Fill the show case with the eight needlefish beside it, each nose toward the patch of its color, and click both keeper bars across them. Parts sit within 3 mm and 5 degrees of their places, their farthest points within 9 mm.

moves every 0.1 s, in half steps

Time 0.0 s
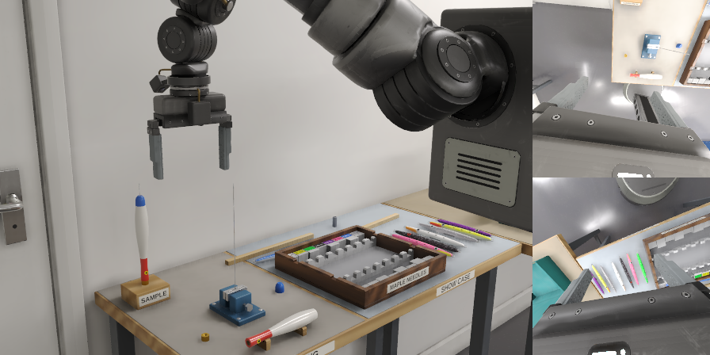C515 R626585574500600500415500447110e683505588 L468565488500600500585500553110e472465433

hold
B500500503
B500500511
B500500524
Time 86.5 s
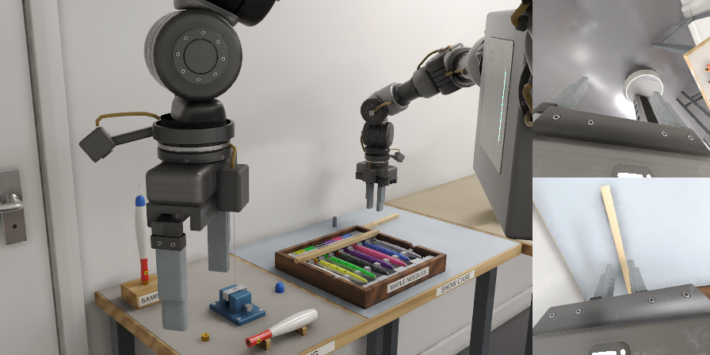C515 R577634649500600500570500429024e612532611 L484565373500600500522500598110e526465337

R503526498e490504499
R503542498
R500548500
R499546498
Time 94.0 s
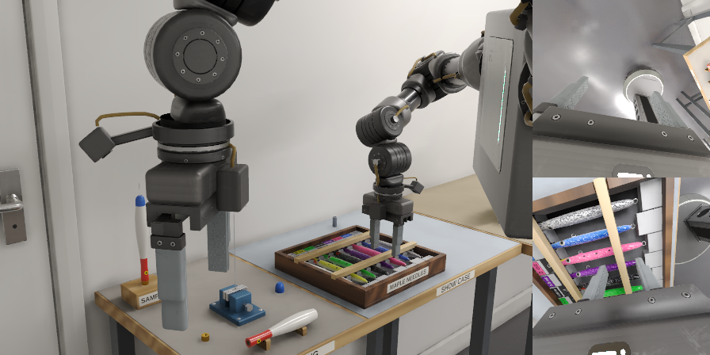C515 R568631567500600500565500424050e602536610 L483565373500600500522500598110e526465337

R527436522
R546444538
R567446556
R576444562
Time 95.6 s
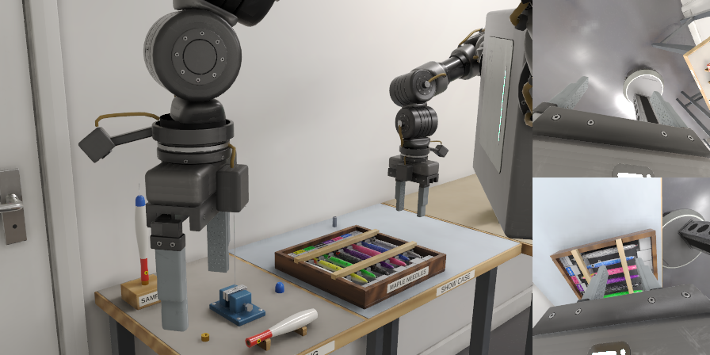C515 R585614582500600500565500424050e634521608 L483565373500600500522500598110e526465337

hold
hold
hold
hold
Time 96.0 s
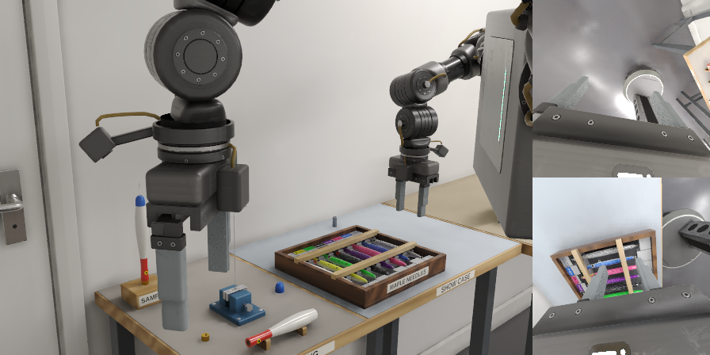C515 R585614582500600500565500424050e634521608 L484565373500600500522500598110e526465337

hold
hold
hold
hold
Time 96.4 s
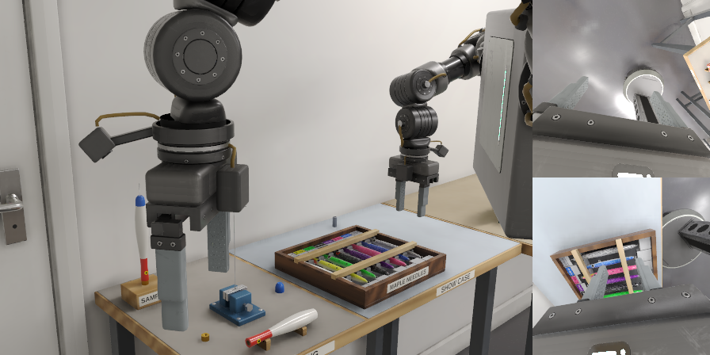C515 R585614582500600500565500424050e634521608 L484565373500600500522500598110e526465337

done
